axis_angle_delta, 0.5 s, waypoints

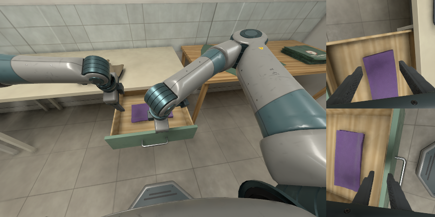R 430 -34 857, 33 0 -94, -94 0 -33, 32. L 582 151 891, 41 0 -91, 91 0 41, 90. Base. Head -8 48. Camera 133 -10 1304, 66 -9 -75, -14 -99 0

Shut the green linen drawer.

right position: -4.7 2.4 -3.2; rotation: -0.26 -0.96 0.00 1.0; gripper: 2.9
left position: -1.1 3.0 2.4; rotation: 0.00 1.00 0.05 1.0
base: 0.0 0.0 0.0
